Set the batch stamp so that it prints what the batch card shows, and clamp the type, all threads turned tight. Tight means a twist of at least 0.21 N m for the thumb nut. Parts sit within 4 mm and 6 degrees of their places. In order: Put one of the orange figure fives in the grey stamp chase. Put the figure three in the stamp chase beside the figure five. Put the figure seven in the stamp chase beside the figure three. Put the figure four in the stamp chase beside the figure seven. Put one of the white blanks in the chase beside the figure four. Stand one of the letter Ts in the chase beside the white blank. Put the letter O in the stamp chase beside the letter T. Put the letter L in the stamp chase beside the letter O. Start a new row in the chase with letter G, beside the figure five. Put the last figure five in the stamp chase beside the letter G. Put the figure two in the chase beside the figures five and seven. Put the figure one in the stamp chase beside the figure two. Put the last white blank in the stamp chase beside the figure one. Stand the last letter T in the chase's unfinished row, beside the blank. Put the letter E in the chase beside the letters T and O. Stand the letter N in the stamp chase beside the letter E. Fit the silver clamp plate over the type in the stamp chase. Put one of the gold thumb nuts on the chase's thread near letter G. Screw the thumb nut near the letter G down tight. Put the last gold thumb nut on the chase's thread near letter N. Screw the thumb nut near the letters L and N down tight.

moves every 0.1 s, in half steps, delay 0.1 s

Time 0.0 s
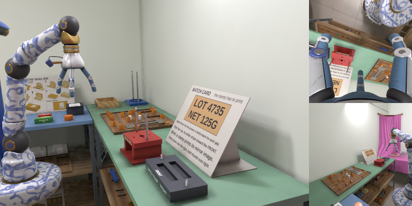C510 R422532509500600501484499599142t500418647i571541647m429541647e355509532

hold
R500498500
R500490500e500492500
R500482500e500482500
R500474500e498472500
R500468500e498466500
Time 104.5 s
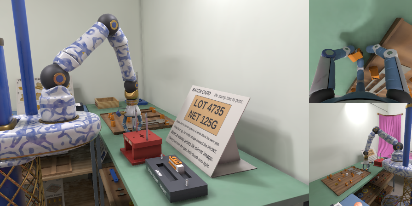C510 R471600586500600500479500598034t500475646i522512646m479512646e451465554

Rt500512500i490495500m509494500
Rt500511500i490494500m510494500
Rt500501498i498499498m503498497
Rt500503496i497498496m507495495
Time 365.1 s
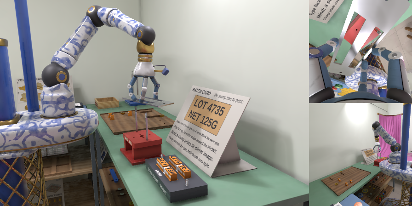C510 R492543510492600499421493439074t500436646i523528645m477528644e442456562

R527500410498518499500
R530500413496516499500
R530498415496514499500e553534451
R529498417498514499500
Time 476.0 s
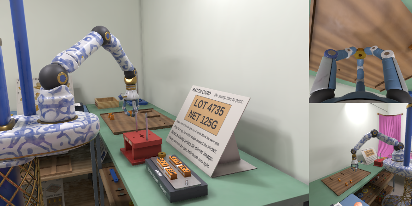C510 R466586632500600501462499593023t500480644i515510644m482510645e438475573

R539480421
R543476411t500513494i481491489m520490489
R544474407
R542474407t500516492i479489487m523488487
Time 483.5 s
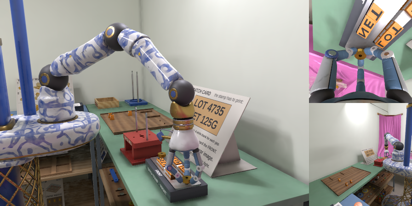C510 R524589429502600492599499512022t500482644i514510644m482511646e473484483

R503500499500612500500t498515492
R503500499500612500500t498515492m529483480
R503500497497610501500t498515492m529483479
R501500496497610501500t498515492
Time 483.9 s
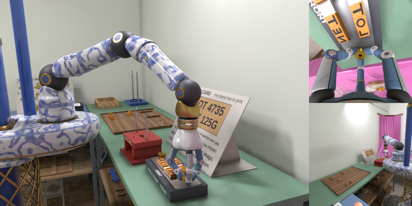C510 R525589429496600492582499442022t500482644i514510644m482511646e477490487

R501500496500612500500t498515492m530483478
R500500494501612498500t498515492e508536495
R500500494498612499500t498515492i477492486m529483479
R499500496498610499500t498516491m530483478
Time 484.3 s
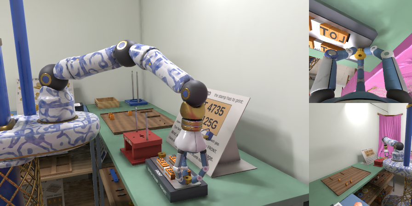C510 R525589428492600498512499401022t500481644i515509644m482511645e479498487

R498500495500610500500t498516492m529483479
R498500493500612500500t498516492
R498500493498612499500t498516491
R496500494498610499500t498516492i477493487m528484481
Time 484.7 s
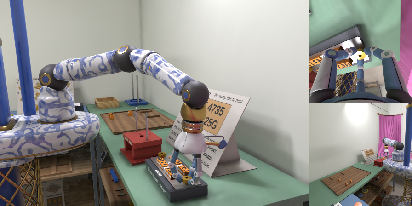C510 R525589428493600505427499431022t500481644i514509643m482510645e480503484

R496500494498612499500t498516492m528485481
R496500494500604500500t498516492m529484480e499500508
R497500497501566498500t498516492m528485481
Rt498516492
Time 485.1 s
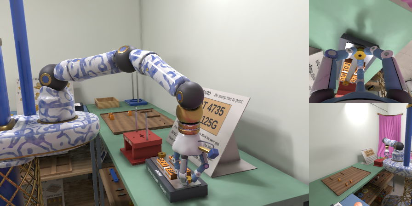C510 R525589427498600509400499491022t500481644i514509643m482510645e480503484

Rt498515492
Rt498515492m529484480
Rt499512494i483494491m523488486
R498500499496500501500t500504498i494498497m508496496
R498498499494500500500t500499500i501500500m499500500
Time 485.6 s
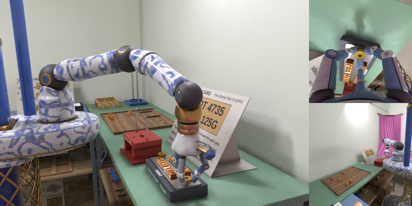C510 R525589427499600509400499496022t500481644i514509643m481511645e480502485

R497500501492498499500t500499500i501501500m499500500
R497500503492498499500t500499500i501501500m499501500
R499500504492500499500t500498500i501502500m499501500
R499500504492492499500t500495500i506504500m495503500
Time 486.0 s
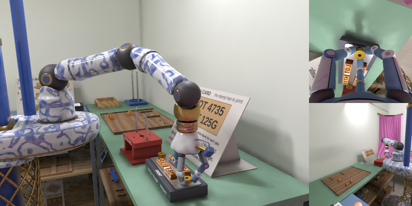C510 R525589428500600503400500495027t500478644i516510644m479511646e481501489

R499500504496454499500t500492501i508504501m495503500
R499498502500412500500t500491502i508504502m496503501
R500498500500392500500t500495502m497502501
R502500501500390500500i503501502e495490492
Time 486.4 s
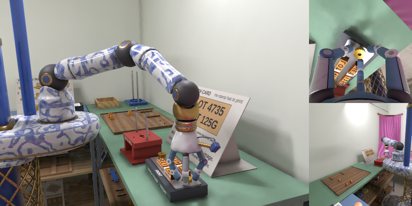C510 R524589428500600500417500444044t500469646i524515645m474515646e480497490

R500500500502390501500i502500501
R500498500502390501500
R500498500500388500500i501500500
R500500500500388500500
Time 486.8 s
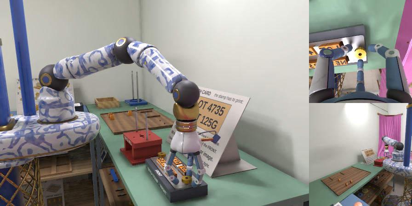C510 R524589428500600500475500403045t500469647i526515646m473515647e479495488

R502500501500390500500e494490487
R500500500502390501500
R499498502502390501500
R500498500500390500500
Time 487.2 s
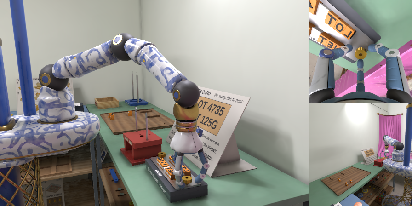C510 R524589428500600500555500417046t500469647i527515646m473515647e477492484

R500500500500390500500
R502500501500388500500
R500500500502388501500e491494484
R500498500501390503500
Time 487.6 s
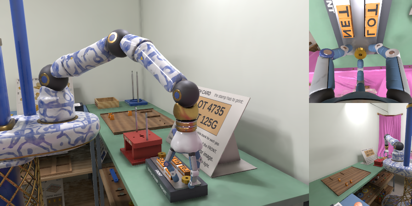C510 R524589428500600500599499486046t500469647i527515646m473515647e474489480

R499498502500390500500
R500500500500390500500
R500500500500390500500
R502500501500390500500
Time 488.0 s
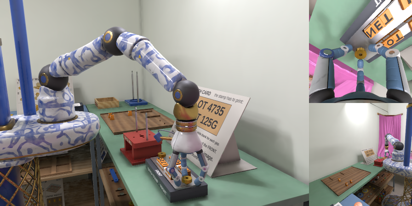C510 R524589428500600500570500571046t500469647i527515646m473515647e471487475

R500498500500390500500
R500498500500388500500t500503500i498499500m503499500
R499500502500388500500t500508500i493496500m508496500
R500500500500398500500t500507500i495497500m505497500
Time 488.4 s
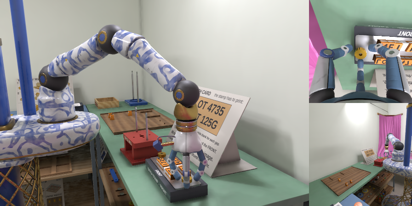C510 R524589428500600500505500600043t500471647i526515646m475515647e468486471

R500500500500436500500t500507498i491495497m509494497
Rt500502500i499499500m502499500
Rt500504500i497498500m504498500
R500498500500508500500i503502501m498501501
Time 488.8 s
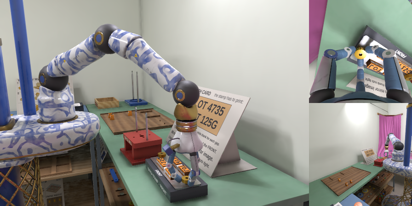C510 R524589428500600500466500594028t500478646i520511646m481511646e466486468

R500498500500546500500t500506498i492496497m508495497e512502515
R500500500500588500500t500512494i483491491m517490490
R497500501500608500500t500513493i482490491m518490490
R497500501500612500500t500514493i482490490m518490490
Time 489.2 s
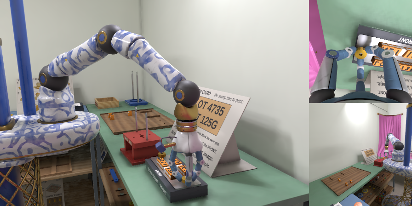C510 R525589428500600500520500598023t500480646i518510645m484509645e469486472

R497498501500612500500t500516491i480488488m520490488
R497498501500612500500t500519490i477486486m524488485
R497498501500610500500t500521489i475485484m526487483
R499498502500610500500t500521488i474484482m527486482
